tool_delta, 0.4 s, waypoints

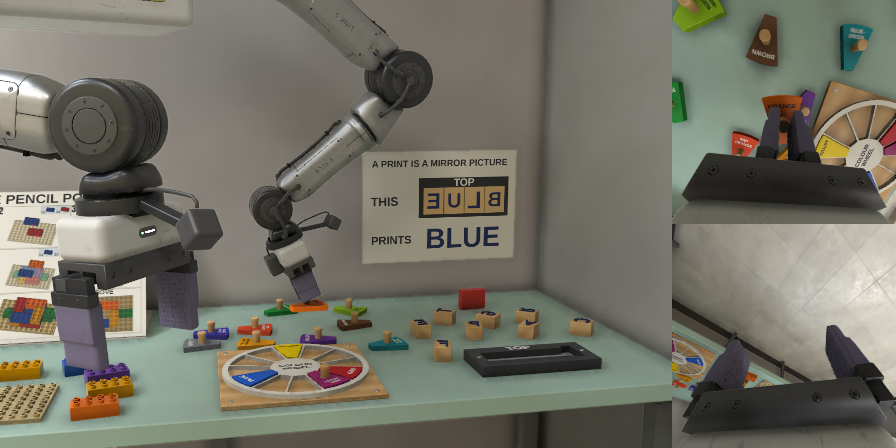R -169 180 586, 6 100 2, -50 4 -87, 94. L -54 324 1304, 37 92 11, 28 0 -96, 14. Base. Camera 413, 0 15 99, 100 1 0

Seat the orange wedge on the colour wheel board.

R500500500 L500614501509500480486 B500500500
